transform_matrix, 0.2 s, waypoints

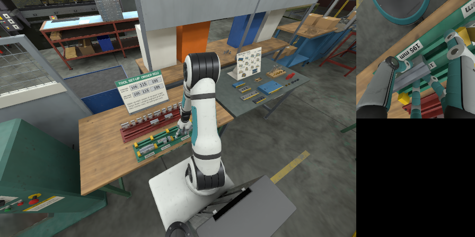R 434 -142 52, 0 0 -100, 100 -1 0, 25, tips 0 -23 146, 89 -29 145, 11 16 145, -10 17 145, -100 -33 140. Camera 8 150 877, 54 -30 -79, -49 -87 0
matrix: 0.015 1.000 0.000 0.434 1.000 -0.015 -0.001 -0.142 -0.001 0.000 -1.000 0.052; gripper: 0.025; thumb: 0.000 -0.023 0.146; index: 0.089 -0.029 0.145; middle: 0.011 0.016 0.145; ring: -0.010 0.017 0.145; little: -0.100 -0.033 0.140

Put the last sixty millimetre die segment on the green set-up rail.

matrix: 0.015 1.000 0.000 0.434 1.000 -0.015 0.000 -0.142 0.000 0.000 -1.000 0.050; gripper: 0.026; thumb: 0.000 -0.024 0.146; middle: 0.012 0.017 0.145; ring: -0.011 0.017 0.145; little: -0.100 -0.032 0.140
